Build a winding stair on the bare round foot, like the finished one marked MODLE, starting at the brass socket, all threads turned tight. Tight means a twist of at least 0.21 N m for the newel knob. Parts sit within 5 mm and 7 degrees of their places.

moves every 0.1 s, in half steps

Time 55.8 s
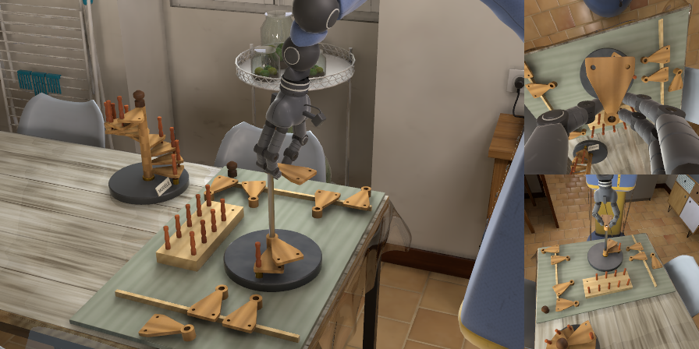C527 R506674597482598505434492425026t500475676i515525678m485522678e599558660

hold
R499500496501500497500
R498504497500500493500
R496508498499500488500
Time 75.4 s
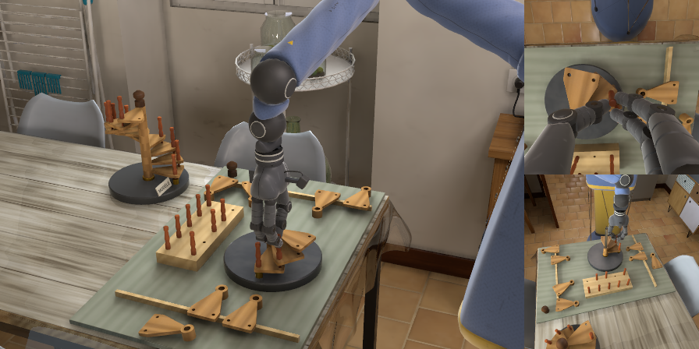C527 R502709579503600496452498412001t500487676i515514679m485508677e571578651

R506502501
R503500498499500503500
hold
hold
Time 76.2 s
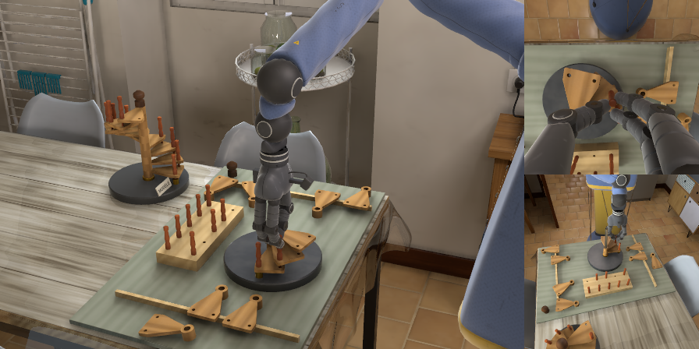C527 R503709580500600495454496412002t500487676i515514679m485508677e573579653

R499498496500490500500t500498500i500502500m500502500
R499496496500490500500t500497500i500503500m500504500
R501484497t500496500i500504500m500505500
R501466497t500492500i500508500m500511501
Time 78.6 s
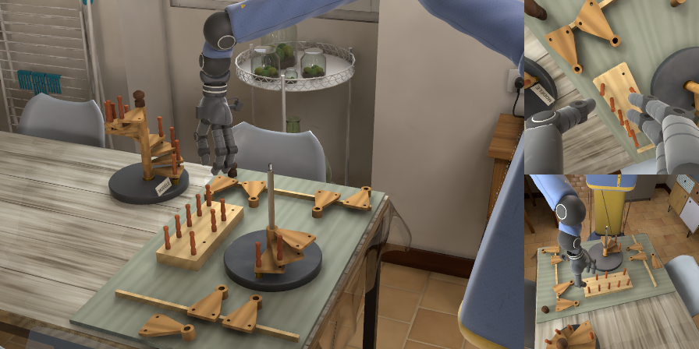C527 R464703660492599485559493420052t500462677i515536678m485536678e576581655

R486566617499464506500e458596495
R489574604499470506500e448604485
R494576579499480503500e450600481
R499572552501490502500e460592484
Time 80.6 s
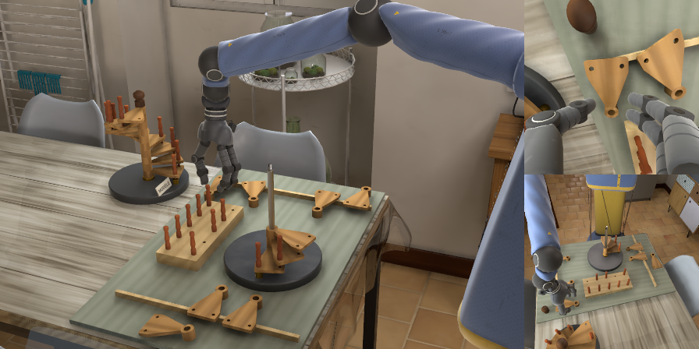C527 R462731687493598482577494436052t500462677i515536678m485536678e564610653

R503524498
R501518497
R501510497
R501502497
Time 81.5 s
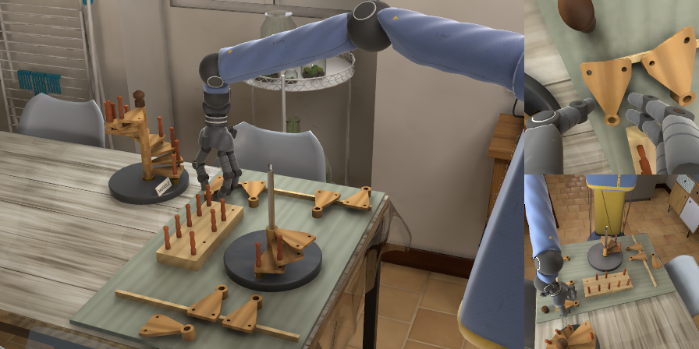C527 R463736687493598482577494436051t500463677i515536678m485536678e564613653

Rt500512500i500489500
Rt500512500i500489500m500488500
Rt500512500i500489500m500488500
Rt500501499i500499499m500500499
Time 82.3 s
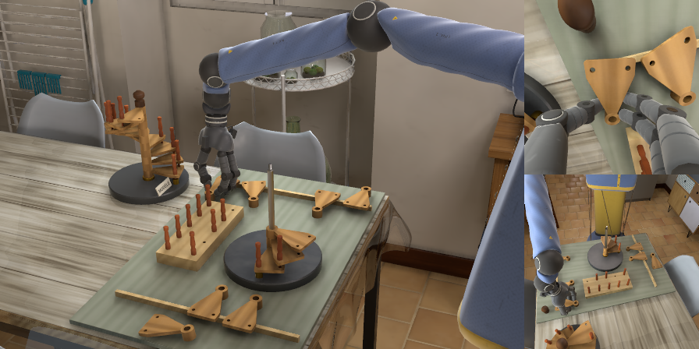C527 R462736687493598482577494436028t500475676i515527678m485523677e564613652

R504468495t500505499m500497500
R509442484500504500500i500493498
R517424469500508500500
R533412449500520500500
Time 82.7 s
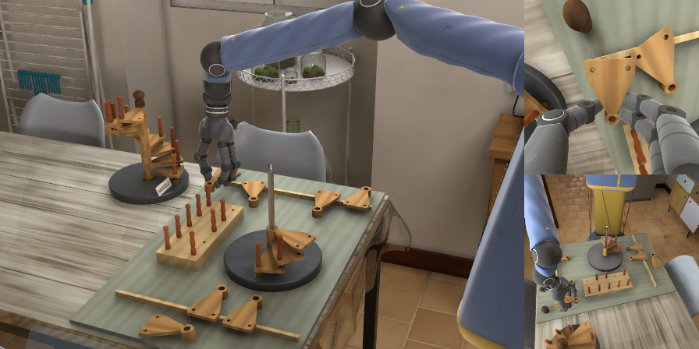C527 R464726684492598482575494434027t500475677i515527678m485523678e569605656

R542408430500530500500t500506498i500492498m500497499
R547408417500540500500t500507498
R549414408497544499500m500496499e580464542
R551418404497548499500e573470535
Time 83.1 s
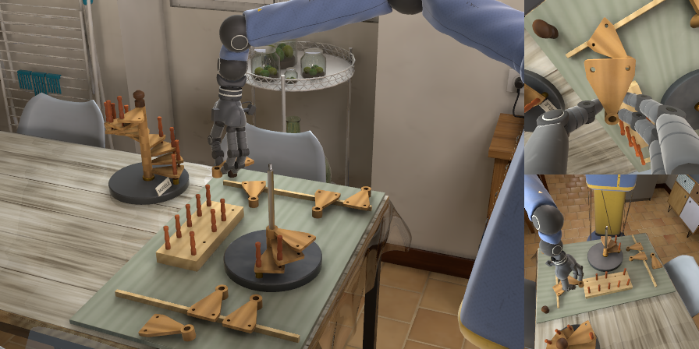C527 R471709670488598486558496419027t500475677i515527678m485522678e590594668

R549420406498548497500e561474526
R550422403498548497500m500497499e552476520
R550420403499548498500e543474514
R550422400499548498500e536476509
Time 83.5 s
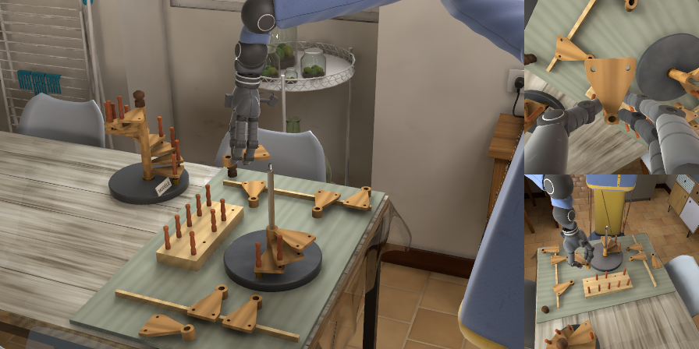C527 R482691648483598492523496403027t500475677i515526678m485522678e603587673

R550422400498548497500e527470504
R550424400498546497500e515466497
R545424403498542497500e509458492
R539434415498530497500e505440482
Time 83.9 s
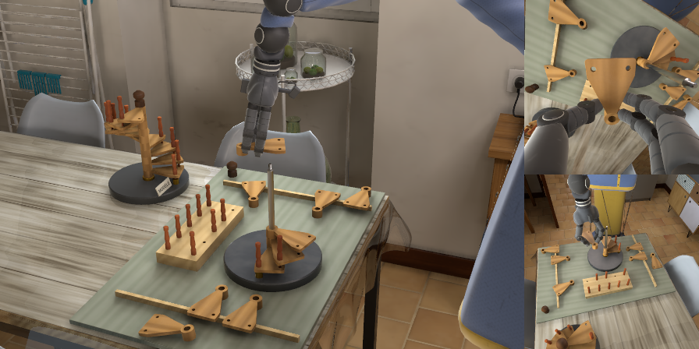C527 R491677631481598497494496400027t500475677i515526678m485522677e607579672

R532444430498520497500e506418474
R524458450e506424474
R517470464499504498500e505454482
R510484479e501486494
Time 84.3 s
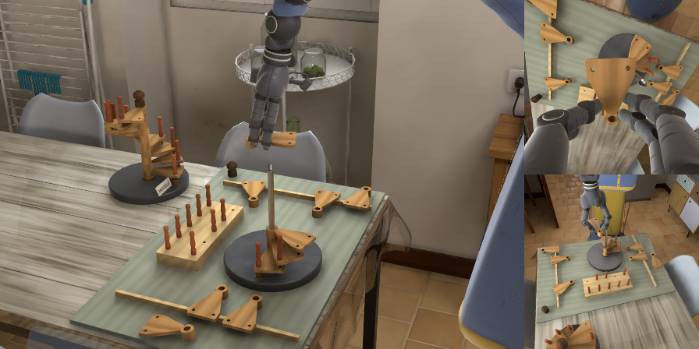C527 R498666617481598499481495402027t500475677i515526678m485522677e609564667

R505492489t500505498i500493498m500499500e500500500
R501496494
hold
Rm500499500
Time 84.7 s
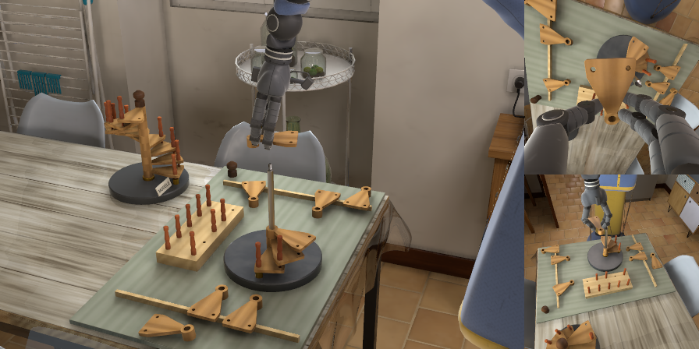C527 R498665616481598499481495402027t500475676i515526678m485522678e609564667

hold
hold
hold
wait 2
R508498487
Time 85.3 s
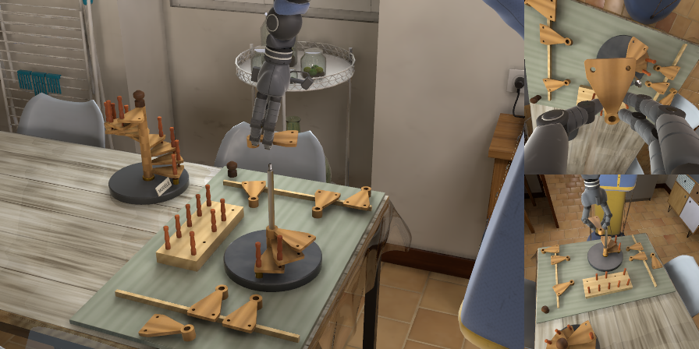C527 R498665616481598498481495402027t500475676i515526678m485523678e609564667

R515498473498500501500
R529498454496500501500
R536498439
R537502438496500501500e507502503
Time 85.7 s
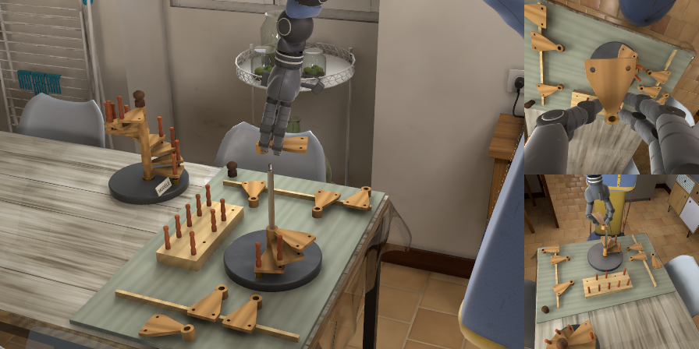C527 R504665606481598497481493402027t500475676i515526678m485523678e610564667

R531506447
R521514466i500492497m500498499
R509524484497500499500t500506498
R503528493
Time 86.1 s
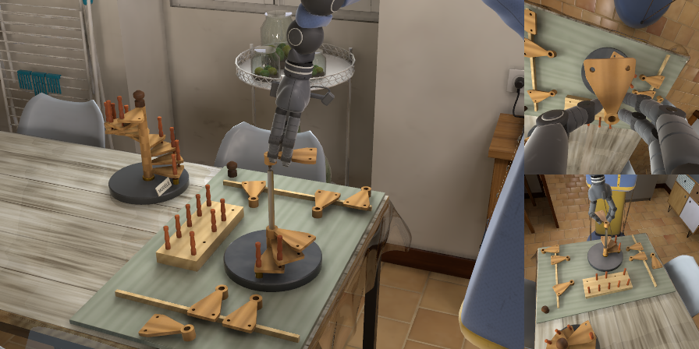C527 R508669601480598495480491402027t500475676i515526678m485522678e610566668

R501524497i500493498
R501516497
R501512497
R501508497
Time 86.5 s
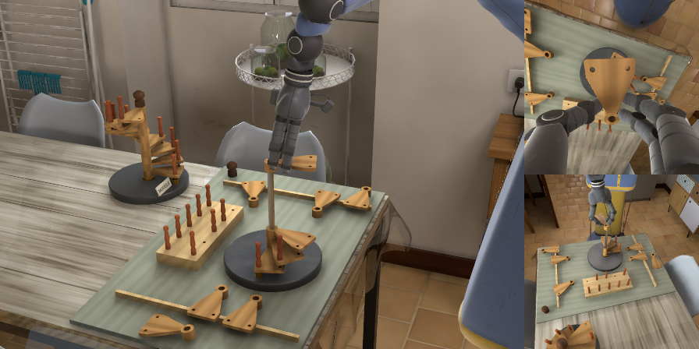C527 R508673601481598494480491402027t500475676i515526678m485522677e609569669

R501508497
hold
hold
Rt500505499m500499500
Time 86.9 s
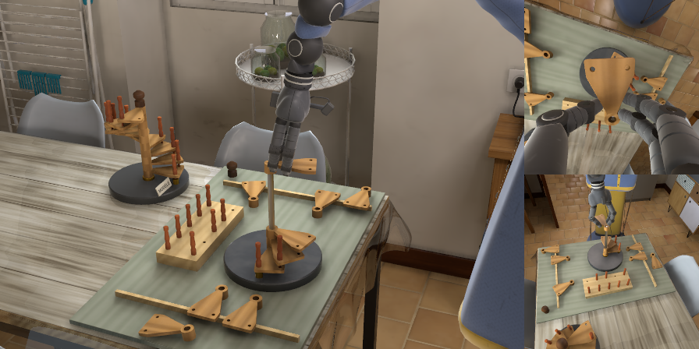C527 R508674601481598494481490402027t500475676i515526678m485522677e609570669

hold
R501496497502500499500t500506498m500498500
R499496496504502495500t500509497i500491497m500496499
R498496494506502491500
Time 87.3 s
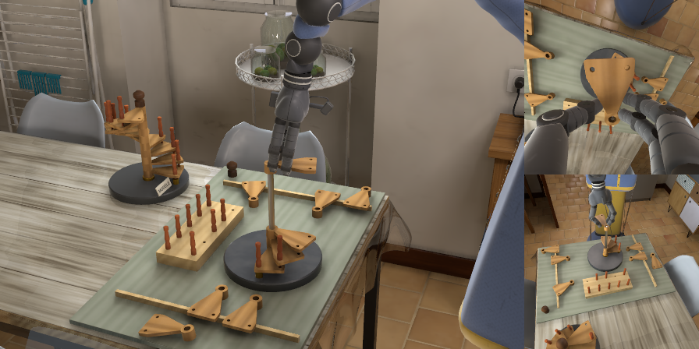C527 R508674601482598495480492402027t500475676i515526678m485522678e607569668

R498506494507502493500t500509497i500490497
R499522496e485504496
R501540497
R502552499
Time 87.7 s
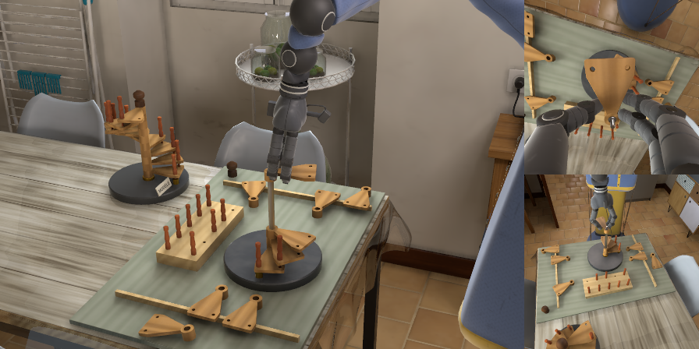C527 R507680600485599498479495402026t500475676i515526678m485522678e602569666

R501566497
R502580496t500510497i500489497m500495499e485552513
R501582497t500512496i500488496m500494498e487552513
R501582497t500513496i500487496m500493498e486554512
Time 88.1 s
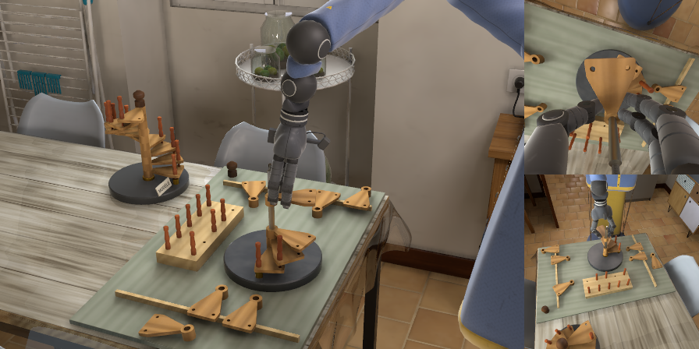C527 R507697600485599498479495402026t500475676i515526678m485522678e599579668

R502578496e484554509
R502570496e490548510
R502550496
R501528497
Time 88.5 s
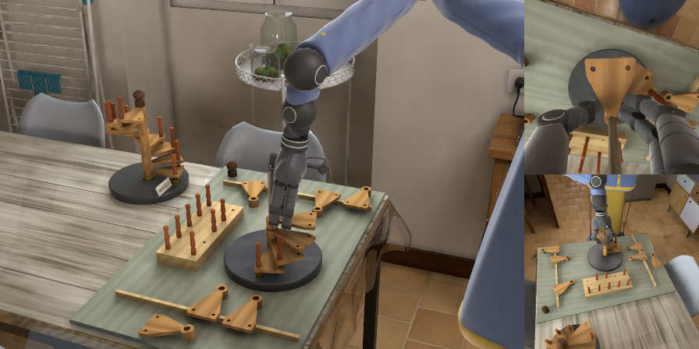C527 R508711600485599498479495402025t500476676i515526678m485521677e595588669

R501508497
Rt500511497i500488497m500495499
Rt500508497i500490497m500497499
Rt500509497i500489497
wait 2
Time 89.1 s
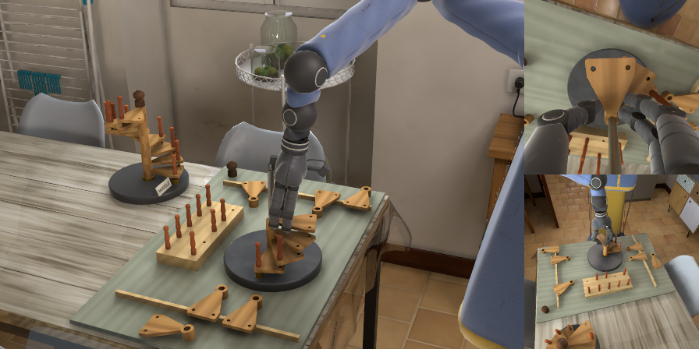C527 R508711600485599498479495402026t500476676i515526678m485522677e595589669

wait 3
Rt500504499i500495499m500498500
Rt500499500i500499500m500499500
Rt500498500i500501500m500502500
Rt500497500i500503500m500503500
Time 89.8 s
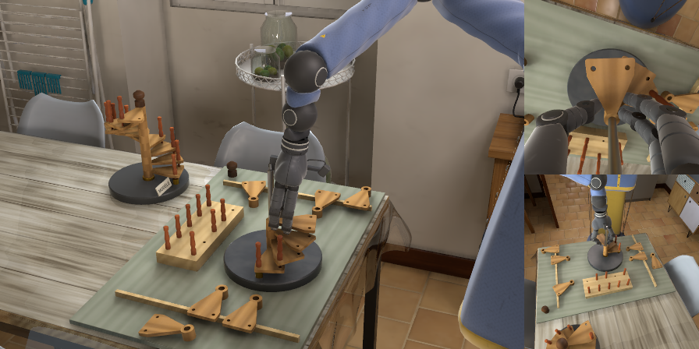C527 R508711600485599498479495402030t500473677i515528678m485523678e595589669

Rt500497500i500504500m500504500
Rt500495500i500504500m500506500
Ri500502500
Ri500499500m500504500
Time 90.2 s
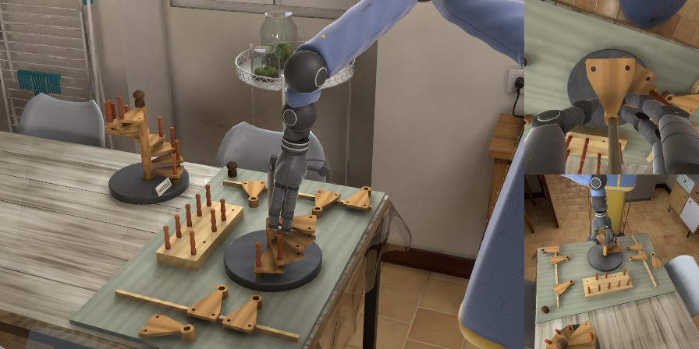C527 R508711600485599498479495402039t500469677i515531678m485529678e595589669

Ri500499500
hold
R501490497
R501478497
R502464499
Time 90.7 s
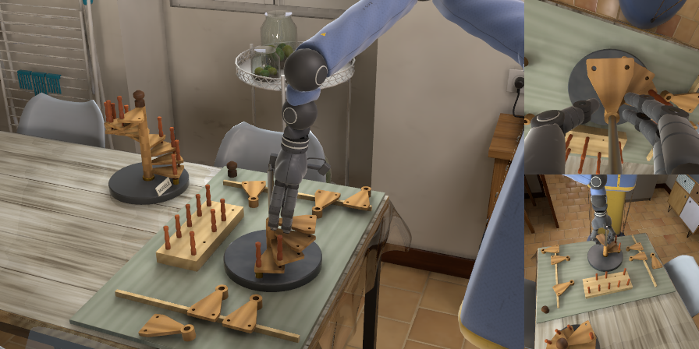C527 R508710600485599498479495402040t500468677i515530678m485530678e595588669

R502456499
R512458506500498500500
R531472520501494497500e543484517
R541484542501490497500e555488520
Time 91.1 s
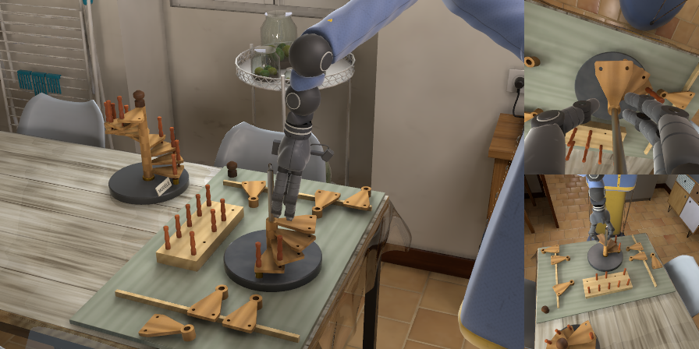C527 R511702603485599498481495402040t500468677i515530678m485530678e601583670

R539492560501482494500
R520498571502478492500
R491504574502476489500
R452510572504472488500e469498487
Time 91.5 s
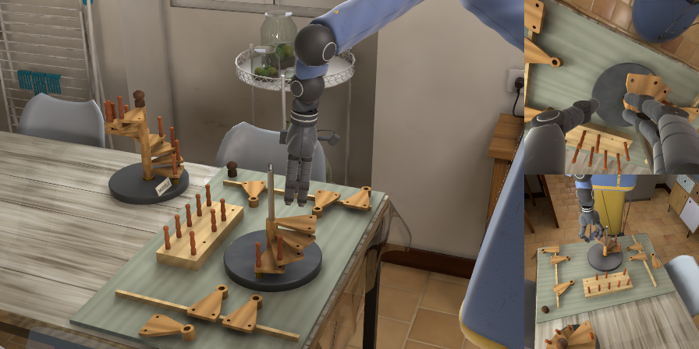C527 R515702617490599497495496400040t500468677i515530678m485530678e609583674

R419512565506466488500e430494468
R394512551508468490500e399496453
R381514536506474491500e387506444
R374514518507484495500e385512438
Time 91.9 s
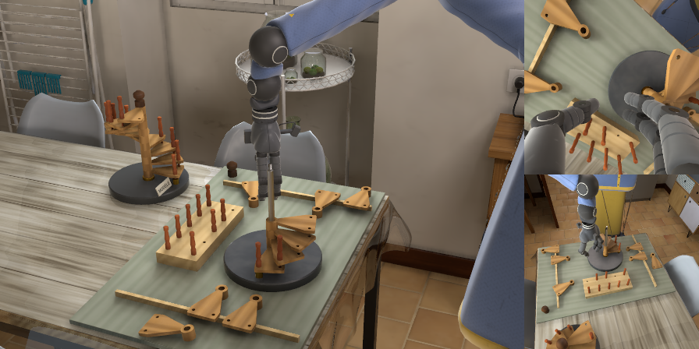C527 R495706629500600498517498401040t500468677i515530678m485530678e591582665

R372516505504492499500e388522436
R382516491e402524439
R402516480
R426516478
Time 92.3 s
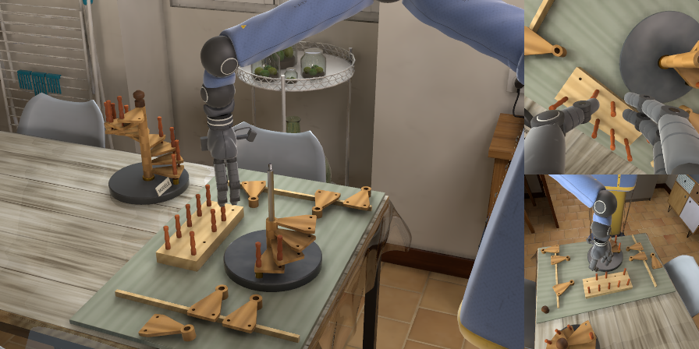C527 R471710630501600499521499402040t500468677i515530678m485530678e570586653

R452514480
R473510485
R487506487
R495502493
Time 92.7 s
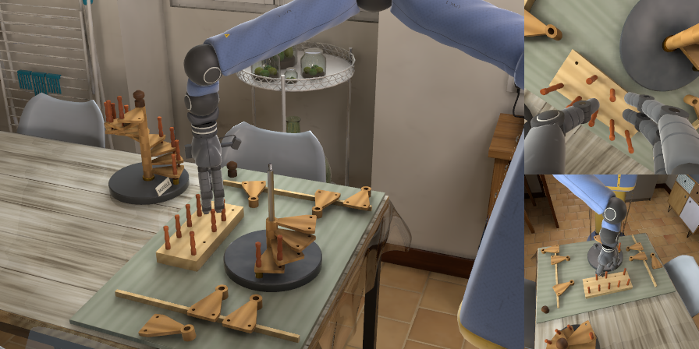C527 R464712627501600500521500402040t500468677i515530678m485530678e564588648

hold
hold
R501498497
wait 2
R498512497t500509500i500494500m500492500
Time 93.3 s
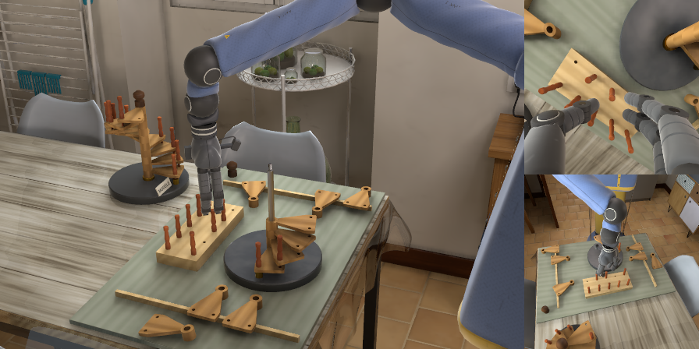C527 R463713627500600500521500402040t500468677i515530678m485530678e564589648

R495524496t500510500m500490500
R497532495t500505500i500494500m500496500
R498528497t500504500i500494500m500495500
R501518497i500498500m500499500
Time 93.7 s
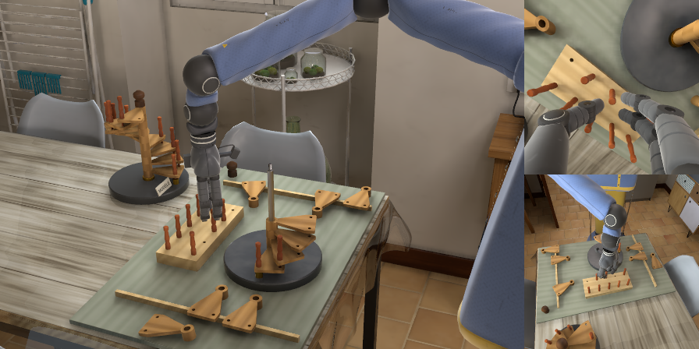C527 R462719626500600500520500402025t500476677i515524678m485523678e562593648

Rt500507498i500496499m500495499
R502496496t500502499m500499499
Rt500499500i500498500m500499500
Rt500498501
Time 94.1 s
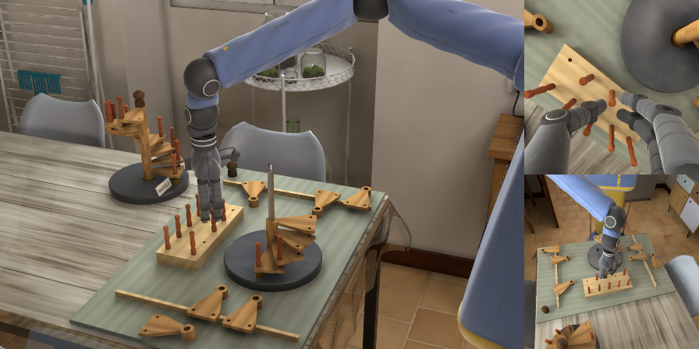C527 R463720626500600500521500402017t500481676i515520678m485520677e562593648

hold
Rt500504500i500495500m500496500
hold
Rt500505500i500495500m500496500
Rt500504500i500495500m500496500
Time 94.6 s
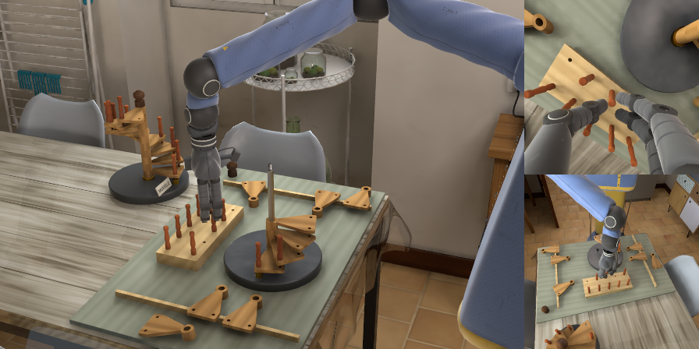C527 R463720626500600500521500402012t500482676i515516678m485517678e562593648

Rt500504500i500495500m500496500
Rt500504500i500495500m500496500
Rt500499500i500500499m500496500
Ri500500499m500496500
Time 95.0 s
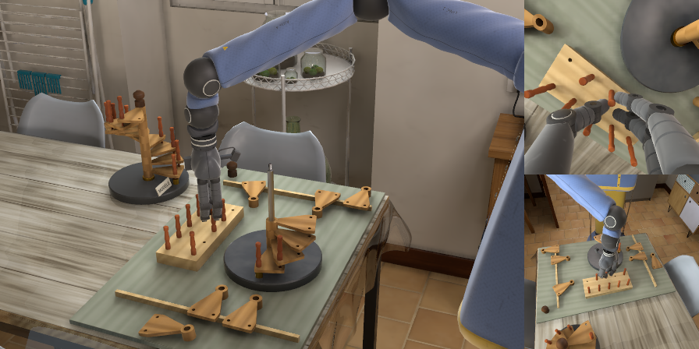C527 R463720626500600500521500402005t500485677i515514679m485512678e562593648

Rm500496500
Rm500496500
Rt500503499i500498499m500500499
Rt500505498i500497499m500500499
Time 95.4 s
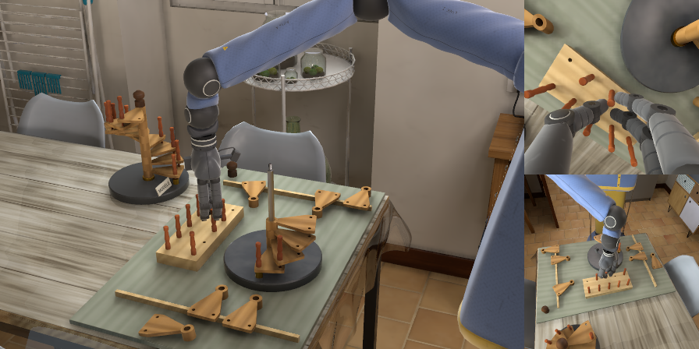C527 R463720626500600500521500402005t500484676i515514678m485508678e562593648

R501490497
R501478497t500503499i500497499
R501464497i500496499
R502452496
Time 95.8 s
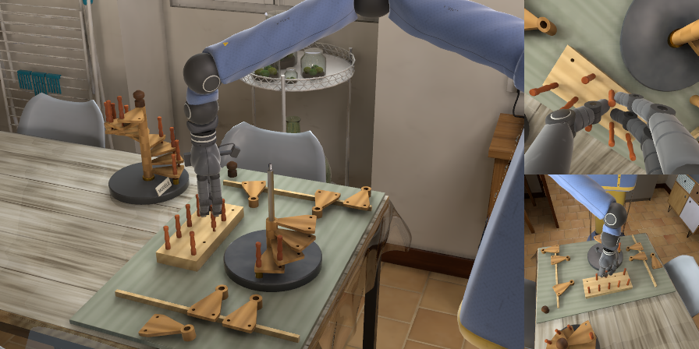C527 R463716626500600500521500402003t500486676i515514678m485509677e563591648

R506446484e503468493
R513444467500498500500
R528444442500490500500
R547442419502482499500
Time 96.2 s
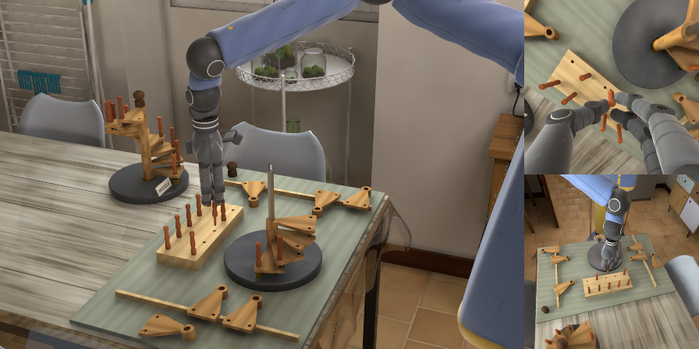C527 R465705620499600500523500403003t500486676i515513678m485509677e565583648

R563442408502476499500
R574442406499472498500e525456505
R581444410498470497500e531452506
R587446418499470498500e532458507
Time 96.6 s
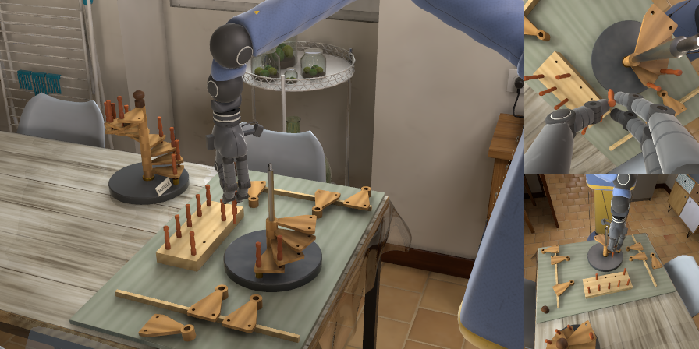C527 R480693601499600501541501409003t500486676i515513678m485509677e571573649

R595450423499470498500e537460511
R601454428498472497500e538464513
R601466435498474497500e535474512
R590488448498478497500e529488514
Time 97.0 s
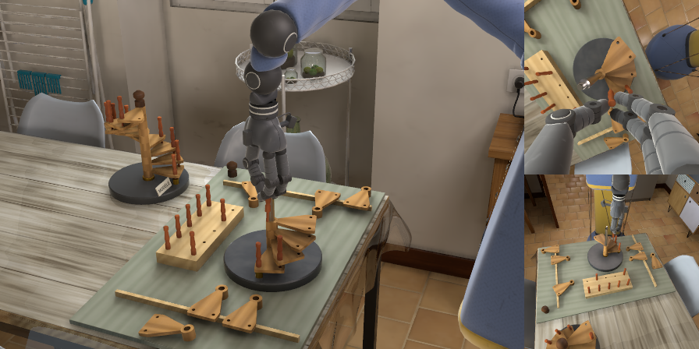C527 R497685588499600501557501418003t500486676i515513678m485509677e580564651

R570510461498482497500
R550528473498488497500
R530538484
R516536491501498497500
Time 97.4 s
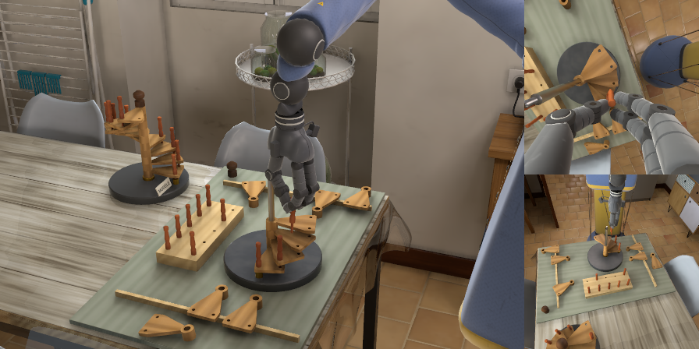C527 R511689581500600500566500425003t500486676i515513678m485509677e582566654

R507526495
R504516495
R502508496
R501502497
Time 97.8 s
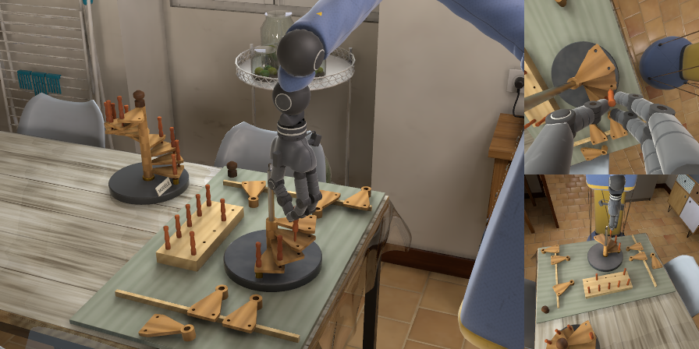C527 R512694580500600500566500425003t500486676i515513678m485509677e580569654

hold
hold
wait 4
R501500497
R502504499499500498500
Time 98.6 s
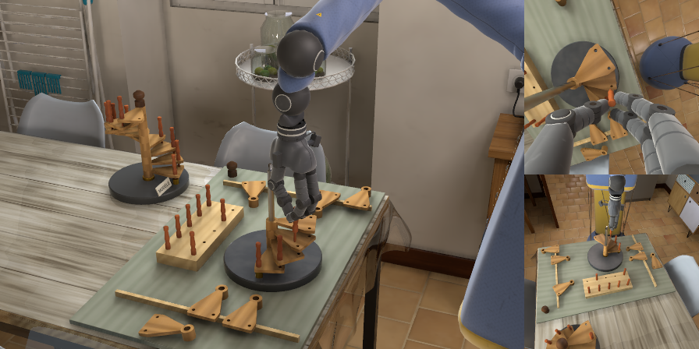C527 R512694580501600500566500425003t500486676i515513678m485509677e580569654

R503508501499500496500
R503510501498500494500
R502510499498500494500
R502510499
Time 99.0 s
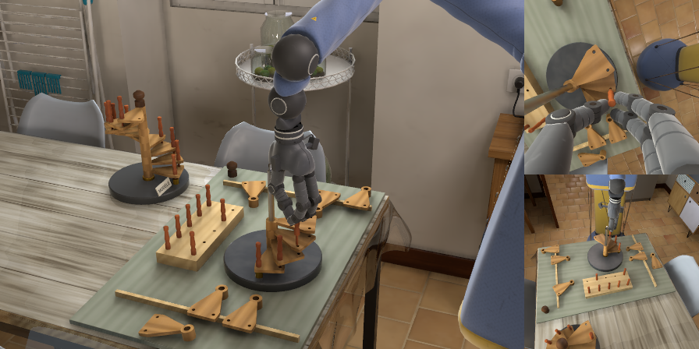C527 R513696581505600499566496425003t500486676i515513678m485509677e579571654

R503508498
R503510498
R502508499
R503508501t500501500i500495498
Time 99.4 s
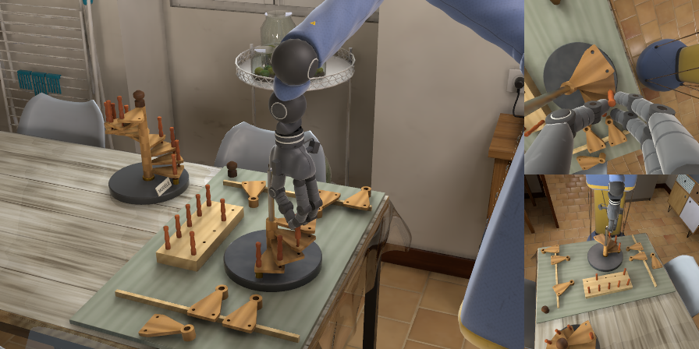C527 R513699581505600499566496425003t500486676i515513678m485509677e579573655

R504506502
hold
hold
hold
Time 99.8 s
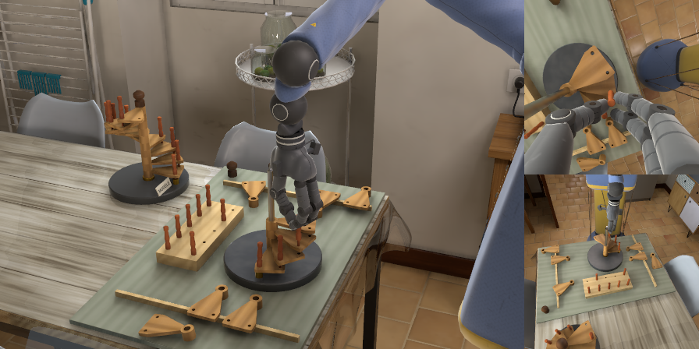C527 R514700582505600499566496425003t500485676i515513678m485509677e579574655

hold
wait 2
R502500496
R502504496502500499500
R499508496504500499500
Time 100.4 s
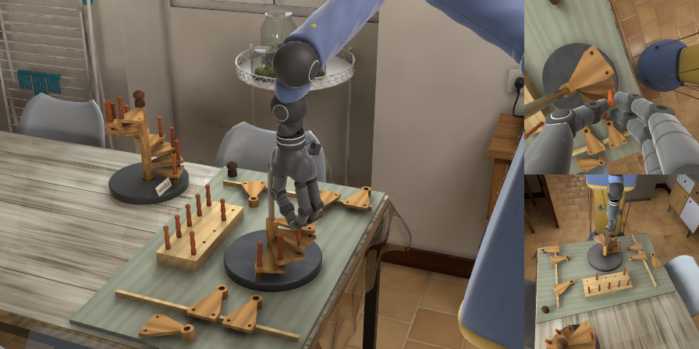C527 R514700582505600499566496425003t500485676i515513678m485509677e578574655

R499510496
R501510494
R502508496e497504499
R501508497
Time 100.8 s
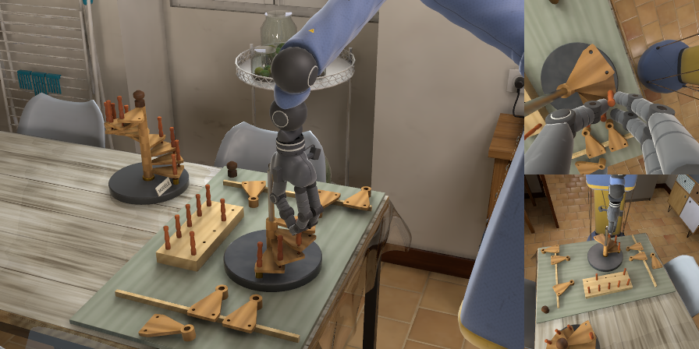C527 R514703581505600501566497425003t500485676i515513678m485509677e577575654

R501506497
R501504497
hold
hold
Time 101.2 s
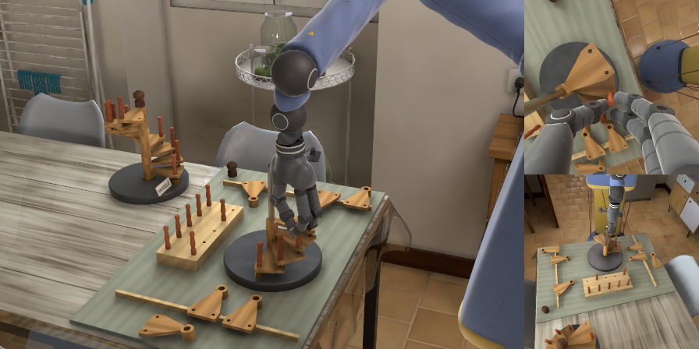C527 R514704581505600501566497425003t500485676i515513678m485509677e576575654

hold
R501498497501496502500t500501500i500498499
R501498497501492502500t500501500i500499500
R501498497502490499500t500498500i500502500m500502500
R501494497502490499500t500497500i500503500m500503500
